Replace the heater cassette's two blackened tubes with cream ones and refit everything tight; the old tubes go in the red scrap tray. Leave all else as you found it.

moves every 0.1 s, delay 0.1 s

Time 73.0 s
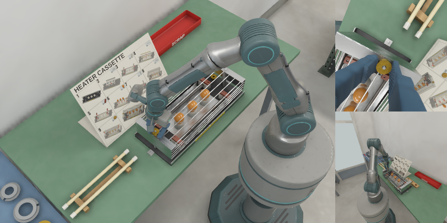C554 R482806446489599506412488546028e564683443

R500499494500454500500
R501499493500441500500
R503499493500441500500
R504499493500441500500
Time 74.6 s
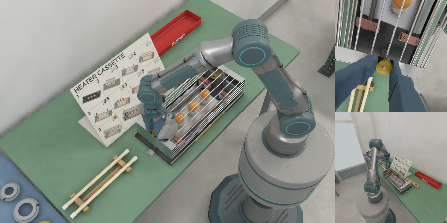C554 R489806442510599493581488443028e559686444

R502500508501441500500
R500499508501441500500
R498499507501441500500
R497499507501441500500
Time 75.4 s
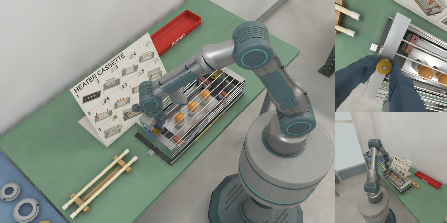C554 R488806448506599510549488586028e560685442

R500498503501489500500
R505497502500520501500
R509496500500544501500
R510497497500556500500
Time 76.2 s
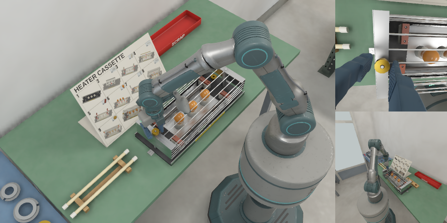C554 R490805447511599506589488544038e560685443

R501499490500557500500
R499499490499558500500
R498499491499558500500
R496498493499557500500
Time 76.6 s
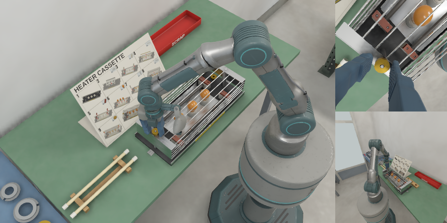C554 R490806442511599495589488456038e560685444

R495498493499557500500
R493498495499557501500
R492499496500558501500
R492498498500558501500
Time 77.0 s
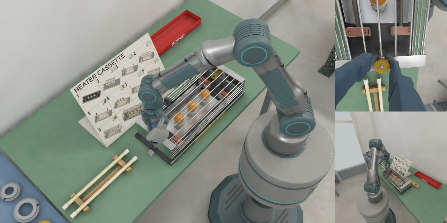C554 R487805440504599488530488405038e561684445

R492499500500557501500
R493499503499557501500
R494500505499554500481
R498500505500535500500
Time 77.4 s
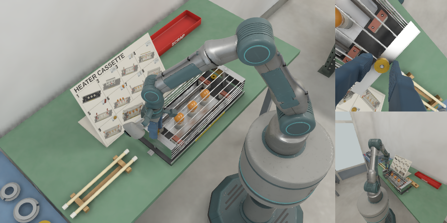C554 R484806440496599489460488409038e563684445

R502500504501510501500
R506500501501479501500
R507499498500456500500
R509499499500444500500
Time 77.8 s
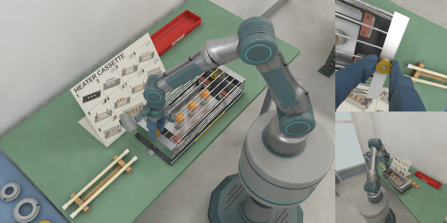C554 R484806441493599490443488419028e563683445

R509499500500441500500
R509499501501441500500
R509499503501441500500
R508499504501442500500
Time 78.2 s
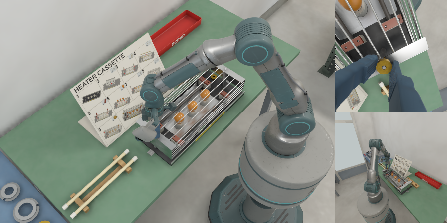C554 R486806441502599488518488402028e561684445

R507499506501442500500
R506499507501442499500
R505499508501441500500
R503499508501441500500
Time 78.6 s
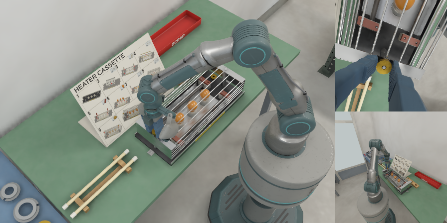C554 R489806442510599493583488446028e559686444

R501499508501442500500
R500499508501442500500
R498499508501442500500
R497499507501442500500
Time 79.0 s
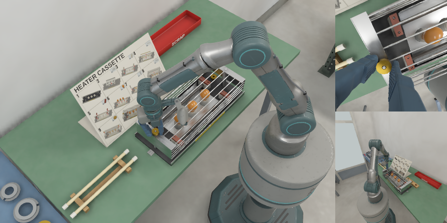C554 R490806445512599503596488523028e559686443

R496499506501442500500
R495499505501441500500
R494499503501445500500
R496499501501465501500
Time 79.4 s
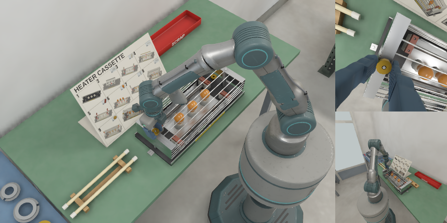C554 R488806448506599510549488587028e560685442

R499499500501486501500
hold
hold
R501498501501501500510
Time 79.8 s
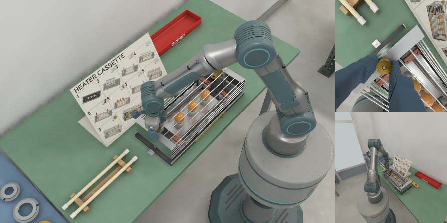C554 R487806448502599511519488598028e561684442

R502498502501505500500
R506497502501525500500
R510496501500548500500
R511497497500561500500
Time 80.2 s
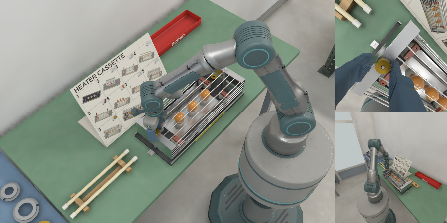C554 R488806449505599511540488591038e561684442

R509498494500563500500
R507499491500562500500
R505499490499562500500
R503499489499563500500
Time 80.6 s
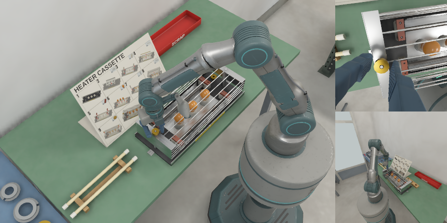C554 R491805446512599503598488516038e560685443

R500499489499563500500
R498498490499562500500
R496498491499562500500
R494498493499563501500
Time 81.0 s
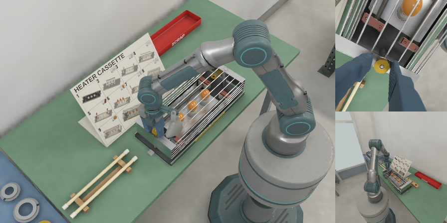C554 R490805442511599493581488443038e560685444

R492499494500563501500
R491499497500562501500
R491499498499562500500
R491498501499562501500
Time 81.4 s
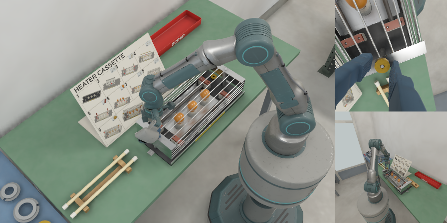C554 R486805440502599488507488401038e561684444

R492498503500563501500
R493498505500563501500
R494499507500563501500
R495498509500562501500
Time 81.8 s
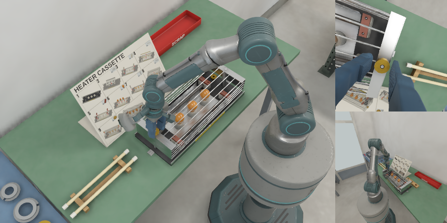C554 R482805441492599491427488432038e563683444

R497498510500562501500
R500498510500562500500
R502499510500563500500
R504499510500563500500
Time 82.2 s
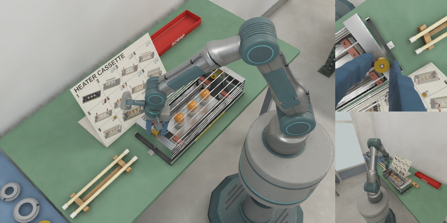C554 R481805446488599502403488523038e564683443

R507499509500563500500
R509499507500563500500
R510500505501559500481
R507501501501538500500
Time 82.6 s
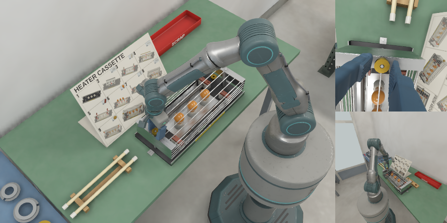C554 R483805449493599510448488584038e564683443

R504500498500511500500
R500499496500478500500
R497498496500453500500
R496498495500439500500
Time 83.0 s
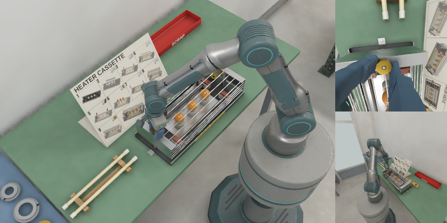C554 R484806448493599510449488585028e563683442

R497498494501437500500
R499498493501438500500
R501498493500439500500
R502498493500440500500
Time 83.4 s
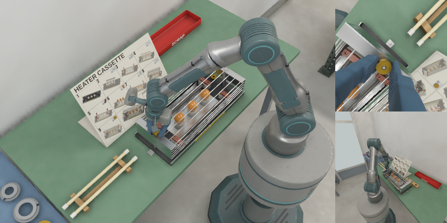C554 R482806445488599502402488516028e565683443

R504498493500440500500
R506498494500439500500
R507498495500438500500
R508498496500437500500
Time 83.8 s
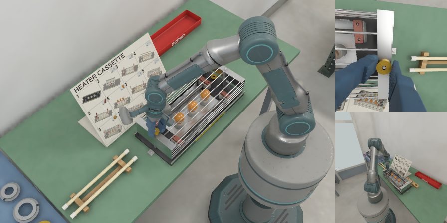C554 R483806442491599492424488436028e564683444

R509498498500437500500
R509498500501437500500
R509498501501437500500
R509498503501437500500
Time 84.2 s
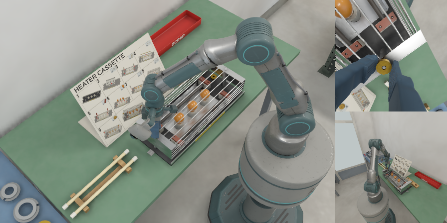C554 R486806441500599488501488401028e562684445

R508498505501438500500
R507498506501438500500
R506498507501437500500
R504498508501437500500
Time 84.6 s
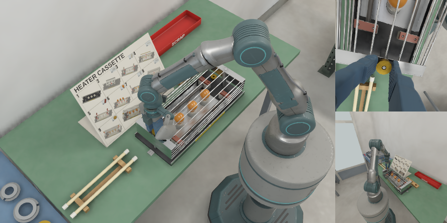C554 R489806442509599492577488438028e560685445

R503498509501437500500
R501498509501437500500
R499498509501437500500
R497498508501437500500
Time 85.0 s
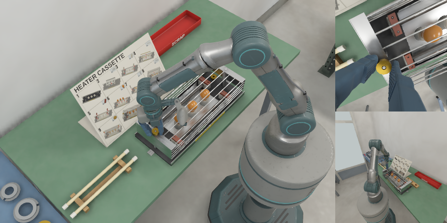C554 R490806445512599502597488521028e559686443

R496498507501437501500
R495498505501437501500
R494498504501439501500
R496498502501458500500
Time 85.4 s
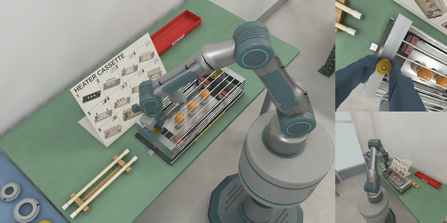C554 R488806448506599511545488589028e560685442

R499498501501481500500
hold
hold
hold
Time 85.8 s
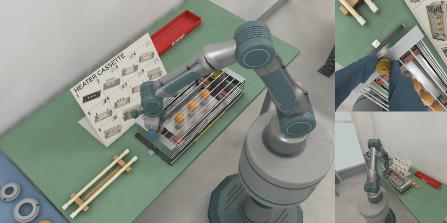C554 R487806448503599512519488597028e561684442

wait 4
R501497501501500501510
R502497502501504501500
R506496501500525500500
R510497500500547500500
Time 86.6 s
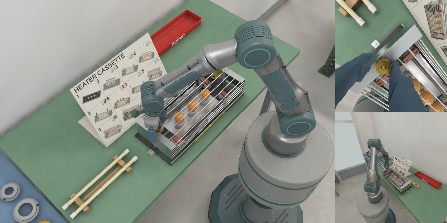C554 R487805449503599512524488596038e562684442

R510497497500560500500
R510498494500563500500
R507499491499563500500
R505499490499563500500
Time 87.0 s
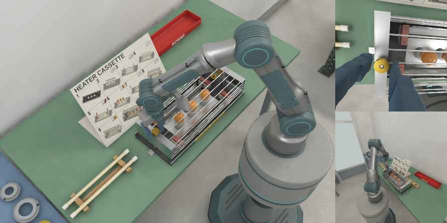C554 R490805447511599505592488537038e561685443

R502499489499562500500
R501499489499562500500
R498499490499562500500
R496498491499563500500
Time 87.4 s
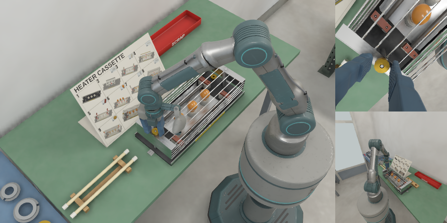C554 R490805443512599496592488462038e560685444

R494498493499563501500
R493498494499563501500
R492498496499562501500
R491499498499562500500
